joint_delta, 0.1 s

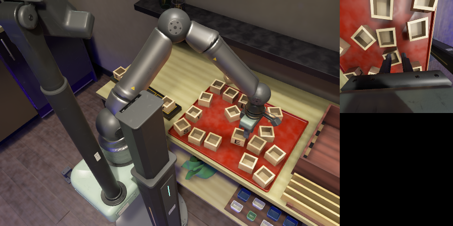R joints 103 41 -42 106 37 47 18, -312 -360 896, 0 0 -100, 3 100 0, 25. Torso joints 525. Base. Camera -509 296 1795, 44 -47 -76, -78 -62 -7

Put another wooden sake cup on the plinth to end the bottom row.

R541531511457509509480500 B500500500
